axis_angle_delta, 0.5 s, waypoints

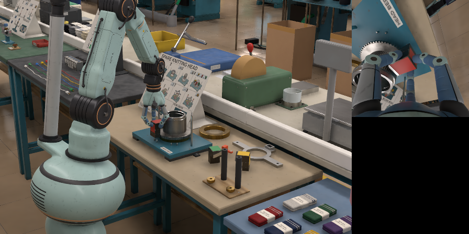R 316 111 111, 0 0 -100, -45 89 0, 30, tips 0 -28 146, 10 7 141, -24 15 146. Base. Camera -891 -1615 937, 57 74 -35, 79 -61 0

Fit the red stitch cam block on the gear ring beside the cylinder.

position: 0.0 -0.1 -0.4; rotation: -0.06 -0.96 0.26 1.8; gripper: 1.5; thumb: -0.1 2.1 -0.9; index: -0.4 -0.3 -0.2; middle: 2.0 -2.6 -1.6
base: 0.0 0.0 0.0
